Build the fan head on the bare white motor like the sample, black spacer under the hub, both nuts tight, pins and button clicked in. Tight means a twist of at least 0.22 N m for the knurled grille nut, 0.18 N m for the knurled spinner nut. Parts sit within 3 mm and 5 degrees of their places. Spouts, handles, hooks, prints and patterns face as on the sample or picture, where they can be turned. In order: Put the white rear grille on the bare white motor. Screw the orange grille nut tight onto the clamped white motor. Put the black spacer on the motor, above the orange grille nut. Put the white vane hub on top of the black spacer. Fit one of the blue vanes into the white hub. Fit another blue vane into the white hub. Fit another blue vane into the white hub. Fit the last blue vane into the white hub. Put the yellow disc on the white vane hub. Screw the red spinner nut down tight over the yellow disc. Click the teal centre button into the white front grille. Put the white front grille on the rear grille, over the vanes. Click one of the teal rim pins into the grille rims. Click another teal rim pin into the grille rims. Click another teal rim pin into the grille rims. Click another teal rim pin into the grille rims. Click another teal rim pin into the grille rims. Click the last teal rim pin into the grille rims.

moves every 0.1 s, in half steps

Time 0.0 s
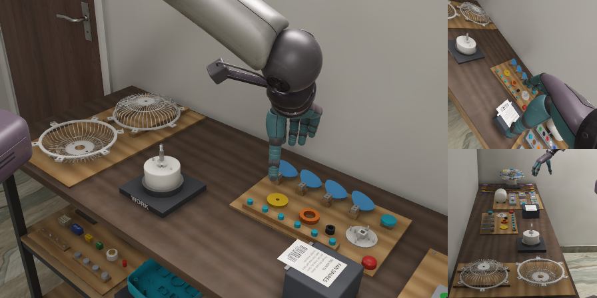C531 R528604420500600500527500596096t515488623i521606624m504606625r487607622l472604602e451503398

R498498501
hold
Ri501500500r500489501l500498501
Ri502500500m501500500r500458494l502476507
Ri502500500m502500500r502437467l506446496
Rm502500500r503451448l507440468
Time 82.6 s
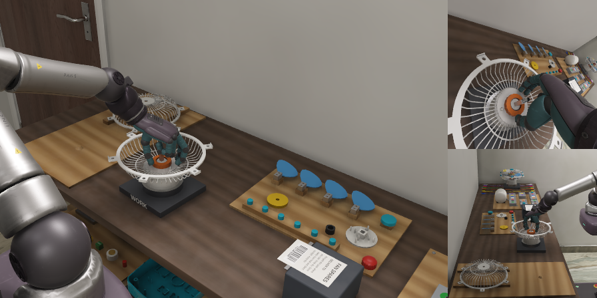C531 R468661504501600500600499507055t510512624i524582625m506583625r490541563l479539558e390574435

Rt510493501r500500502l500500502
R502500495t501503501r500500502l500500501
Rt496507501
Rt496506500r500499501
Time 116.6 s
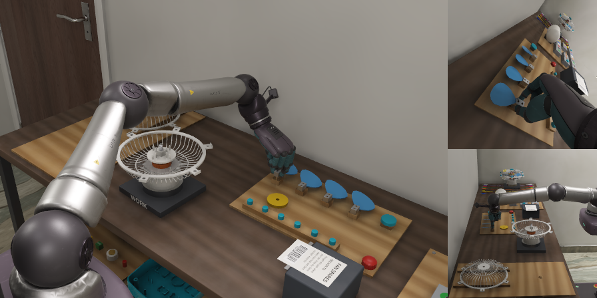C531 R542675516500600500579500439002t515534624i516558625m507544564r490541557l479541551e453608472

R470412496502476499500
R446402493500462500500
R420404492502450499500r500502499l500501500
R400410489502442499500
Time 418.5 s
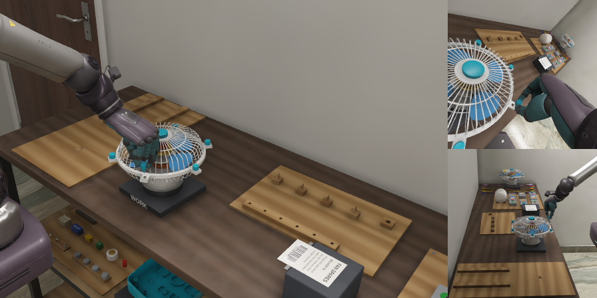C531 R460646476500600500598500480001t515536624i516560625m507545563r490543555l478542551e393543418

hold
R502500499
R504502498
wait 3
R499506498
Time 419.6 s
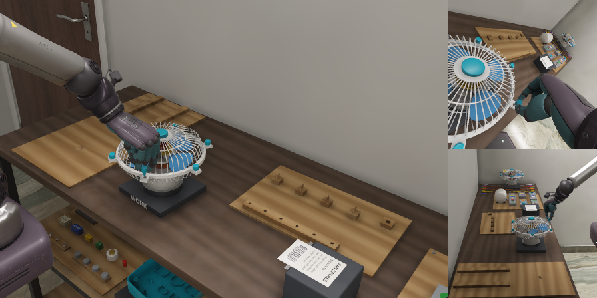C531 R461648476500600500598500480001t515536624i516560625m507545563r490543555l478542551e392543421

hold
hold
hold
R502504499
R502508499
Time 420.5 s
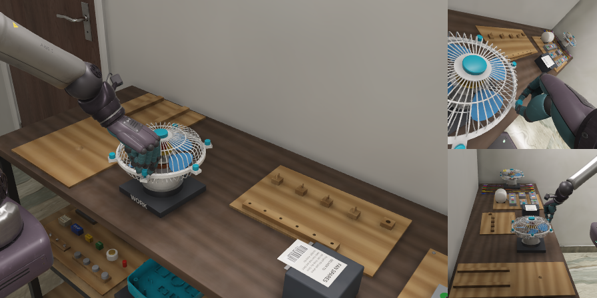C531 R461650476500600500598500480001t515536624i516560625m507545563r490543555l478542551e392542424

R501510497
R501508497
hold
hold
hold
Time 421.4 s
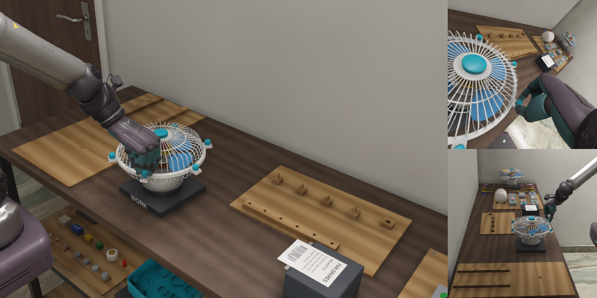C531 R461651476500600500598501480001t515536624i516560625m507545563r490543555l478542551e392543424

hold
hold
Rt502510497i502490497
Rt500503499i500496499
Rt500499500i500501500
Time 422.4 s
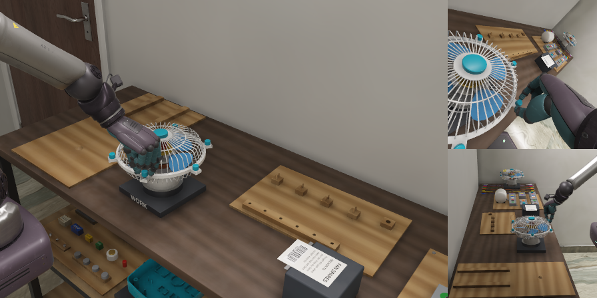C531 R461651476500600500598501480006t515532624i516563625m507545563r490543555l478542551e392543424

R499480498497500490500m500499504r500499504l501497504
R497474499497500481500t500499500m499499507r500497504l501499505
R497474499494500476500r500498504l500500504
R497482499496500480500m499500505l500499503
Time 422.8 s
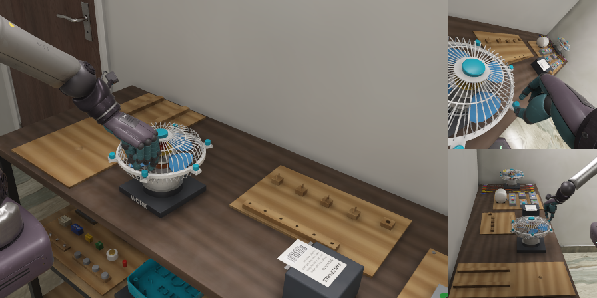C531 R461647476508600498598492480007t515531624i515563625m506543571r490539562l479539557e393543421

Rr500500502l500500502
Rm500501502r500500502l501500502
hold
Rr500501501
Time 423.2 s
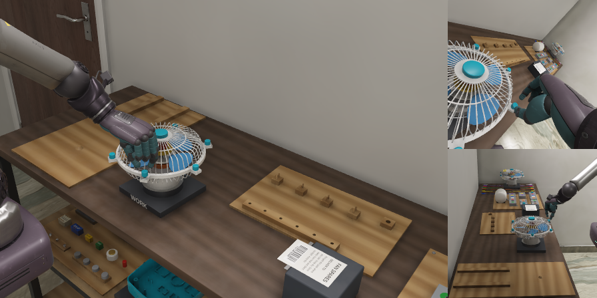C531 R461646476513599497597487480008t515531624i515563625m506544574r490540565l479539559e393543420

Rr500501501
Rt500504500i501495500
hold
Rt500504500i501495500
Rt500504500i500495500
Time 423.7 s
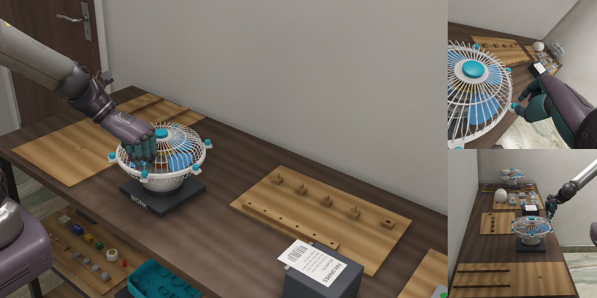C531 R461646476513599497597487480001t515535624i516558626m506544574r490540566l479539560e393543420

Ri500495500
Rt500504500i501495500
Rt500504500i501495500
Rt500504500
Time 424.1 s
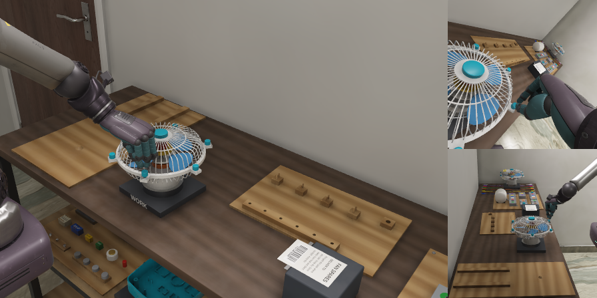C531 R461646476513599497597487480000t515539624i517552626m506544574r490540566l479539560e393543420

Rt500504500
Rt500503499i500496499
Rt500505498i501494498m500500498r500500498l500500498
Rm500500497r500500497
Rm500500497r500500497l500500497
Rm500500497r500500497
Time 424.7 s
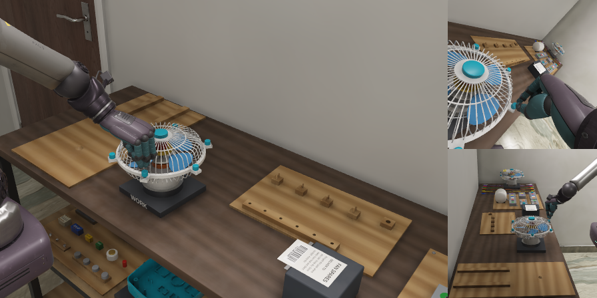C531 R461646476513599497597487480000t515540624i517551626m506544571r490540563l479539557e393543420

R500502500m500500497r500501498l500501498
R499524498499498498500
R497546499r500501499
R497546499t500504499
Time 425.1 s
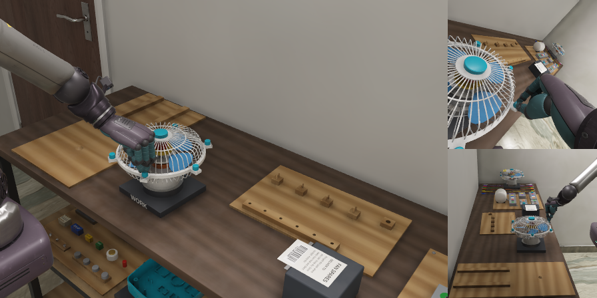C531 R461650476514599497597486481000t515541624i517552626m506544569r490541561l478540555e392542424

hold
Rt502508497i502488496
Rt502514495i503481493m500500498r500500498l500500498
Rt502515494i503480491m500500497r500500497
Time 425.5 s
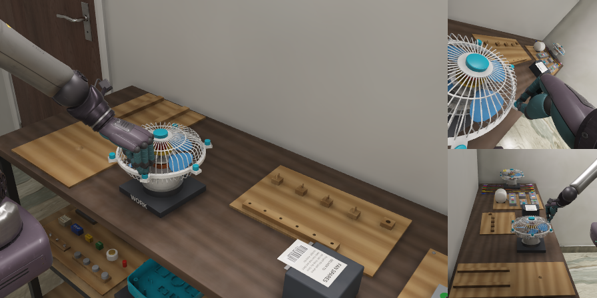C531 R460651476514599497597485481000t514542623i517552626m506544568r490541560l478540555e392542426

Rm500500497l501501498
R503510496t503513495i503483493m500500499
R503500496t502503498i501494497m500500503r500500502l501500502
R505484497t501492501i499506500m500499507r500499504l501498503
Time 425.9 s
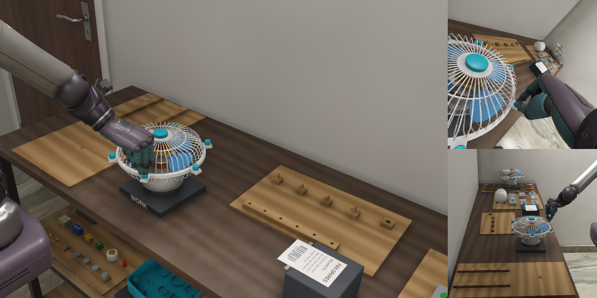C531 R460650476514599497597486481000t515541623i517552626m506544568r490541559l479540554e392543426

R504464498t500488501i498511499m500499507l500499505
R504456498i498511500m500500505l500499504
R499468498r500500502l500500503
hold
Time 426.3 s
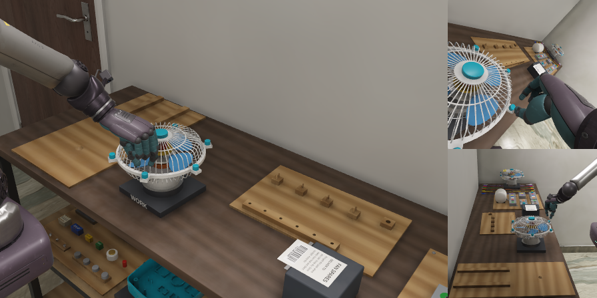C531 R461645476514599497597486481008t515531624i515563625m506543574r490540563l479539559e393543419

Rr500500502l500500501
R500498500r500500502
hold
R500496496t500494500i500507500r500500502
R495486487501492502500t500484500i500516500
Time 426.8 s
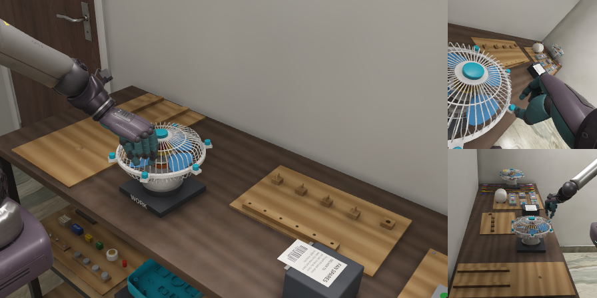C531 R461644476514599497597486481010t515529624i515565625m506544574r491540566l479539560e393543418

R490476478502484504500
R485468469500478504500
R485468469500480504500e486522405
R489474476500484504500e469516439
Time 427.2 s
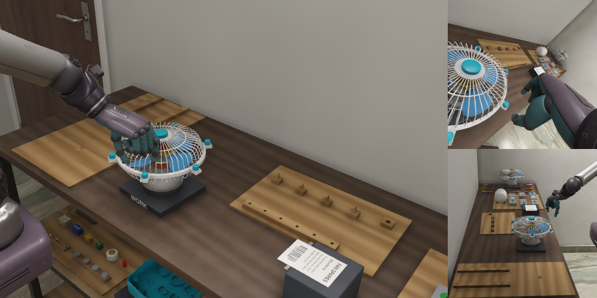C531 R459640472512599499599488491032t515515624i515579625m506544574r491540566l479539560e395546403

Re468508474
hold
hold
hold
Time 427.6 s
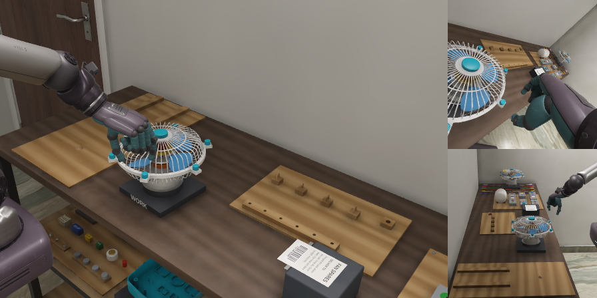C531 R458638470511599499599489495032t515514624i515579625m506544574r491540566l479539560e391547400

R499500498
hold
Rt500497500i500503500
R513492495t500495500i500505500
R530484493501500502500
R551474488500502504500e487496514
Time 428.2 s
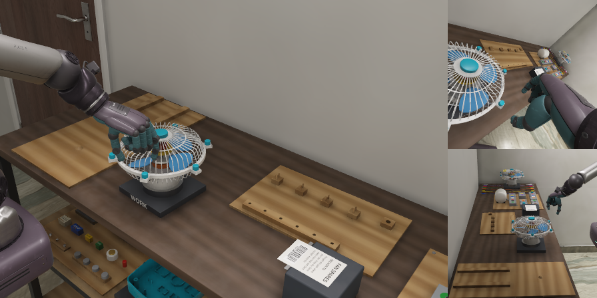C531 R460637470510599499599489495038t515510624i515583625m506544574r491540566l479539560e390547400

R566466484501504506500e485492527
R579460482501504506500
R588454477501504506500
R592452477501504506500
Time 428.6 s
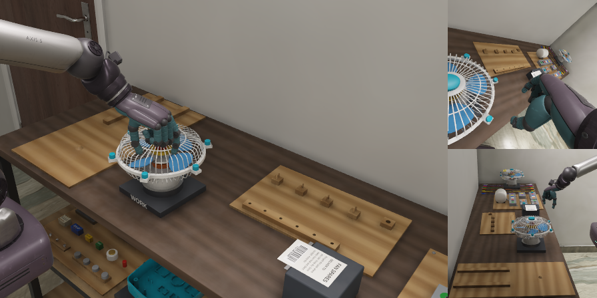C531 R471631467506600499600494493039t515509624i515584625m506544574r491540566l479539560e389545404

R592452477501504506500
R586456478501504506500
R578460480501502506500
R564466483500502504500
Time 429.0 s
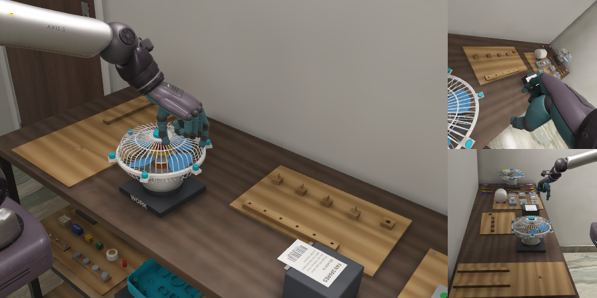C531 R484624464503600500600497491039t515509624i515584625m506544574r491540566l479539560e390543414

R550472486500502504500
R532482492
hold
hold
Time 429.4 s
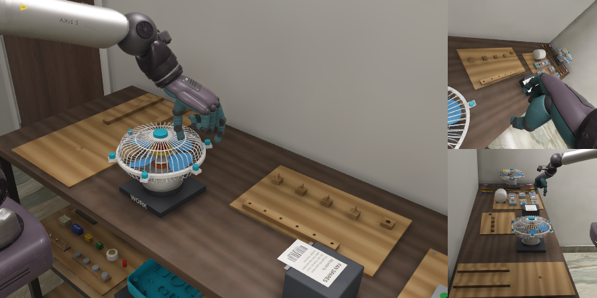C531 R493620462500600500599500490039t515509624i515584625m506544574r491540566l479539560e391543421

hold
hold
hold
hold
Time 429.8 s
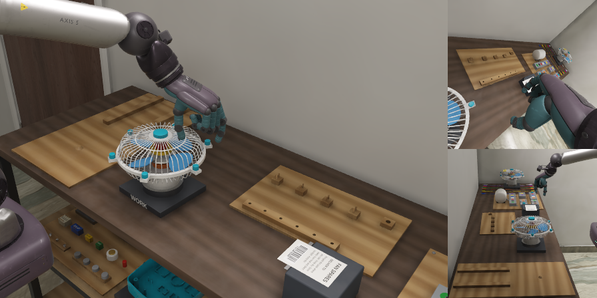C531 R493620462500600500599500490039t515509624i515584625m506544574r491540566l479539560e391543421

hold
hold
hold
hold
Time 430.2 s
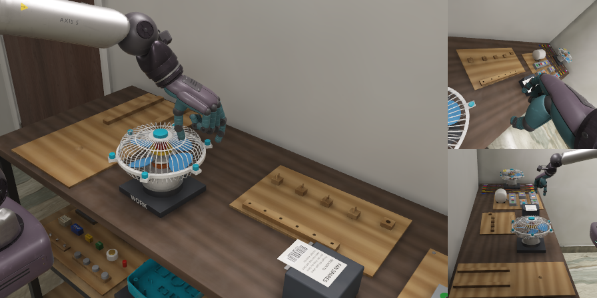C531 R493620462500600500599500490039t515509624i515584625m506544574r491540566l479539560e391543421

done
